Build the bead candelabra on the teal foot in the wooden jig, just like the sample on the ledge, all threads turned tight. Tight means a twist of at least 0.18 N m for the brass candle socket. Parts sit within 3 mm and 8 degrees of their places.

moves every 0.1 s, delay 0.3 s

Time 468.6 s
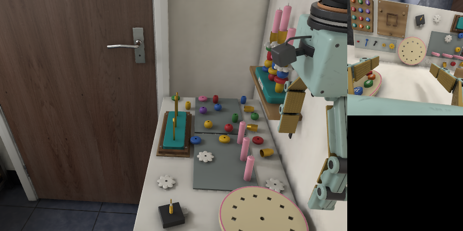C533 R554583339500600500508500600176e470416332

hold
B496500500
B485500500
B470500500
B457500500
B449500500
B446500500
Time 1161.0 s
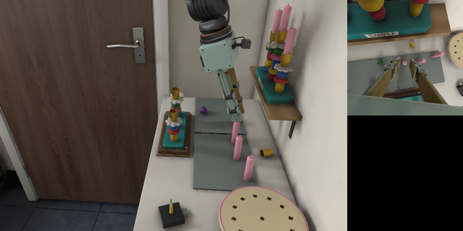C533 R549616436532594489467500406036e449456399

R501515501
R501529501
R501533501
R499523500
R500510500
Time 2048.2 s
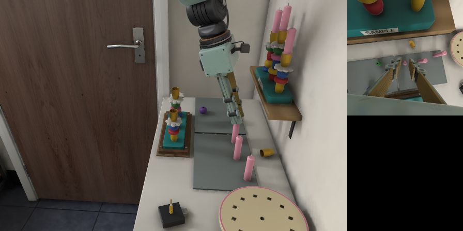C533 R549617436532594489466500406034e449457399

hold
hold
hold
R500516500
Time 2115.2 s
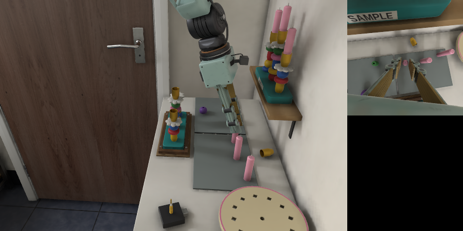C533 R550628436532594488467500406030e453464401

R499466500
R500480500
R500493499500500501500
hold
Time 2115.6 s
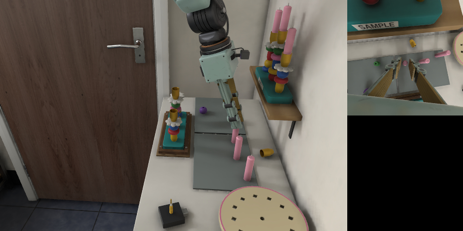C533 R549618436533594489467500406035e449457399

hold
hold
hold
hold
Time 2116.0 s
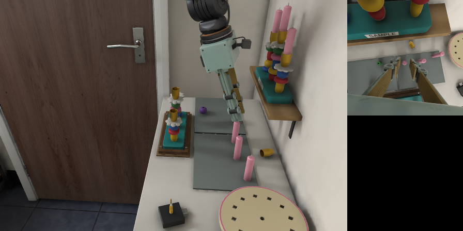C533 R549616436532594489467500406036e449456399

R500515501
R500530501
R501533501
R500523500
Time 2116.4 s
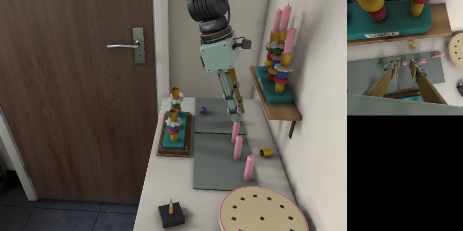C533 R549617436532594489467500406036e450458399

R500510500
hold
hold
R499499500500500500478
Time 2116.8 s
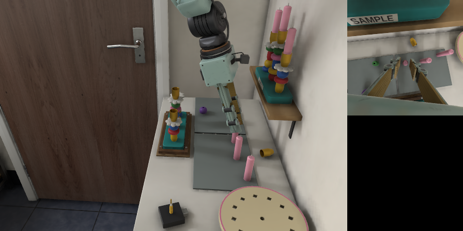C533 R550628436532594489467500406036e453464401

hold
R500500500
hold
hold
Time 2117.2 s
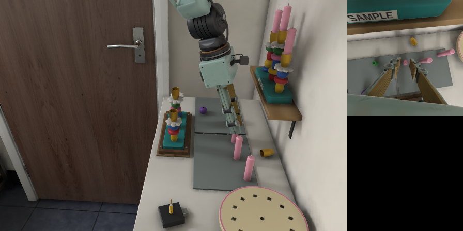C533 R549628436532594489467500406023e453464401

hold
R500500500500500500493
R500500500500500500504
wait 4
R500491500
R500484500
R499490500
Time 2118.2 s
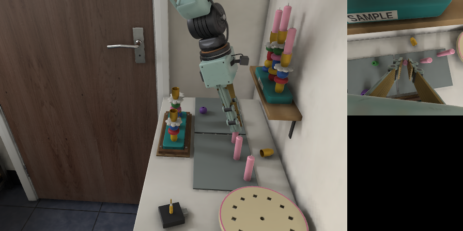C533 R550628436532594489467500406018e453464401

R500504500
R501512500
R500510500
R500506500
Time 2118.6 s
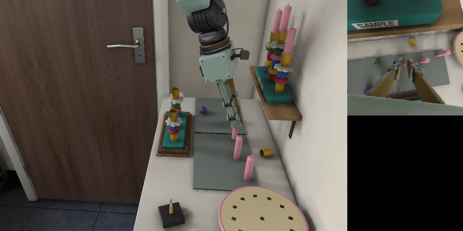C533 R549625436532594489467500406018e452462401

hold
hold
hold
R500501500500500500511
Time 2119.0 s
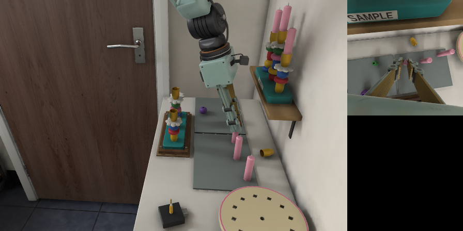C533 R549628436532594489467500406018e453464401

hold
hold
hold
hold
hold
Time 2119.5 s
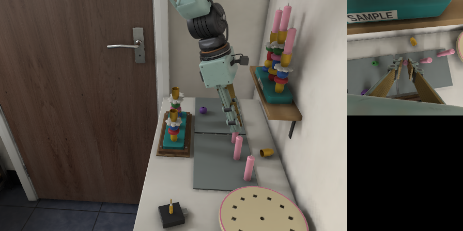C533 R549628436532594489467500406030e453464401

R500483500
R500467500500500500506
R499466500
R500480500
R500494500
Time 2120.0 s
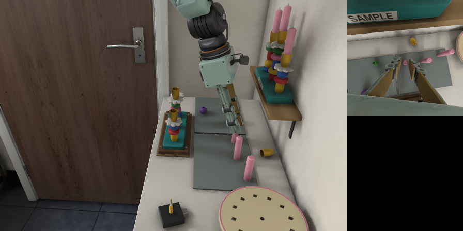C533 R549621436533594489467500406030e451460400

R500497500
hold
hold
hold
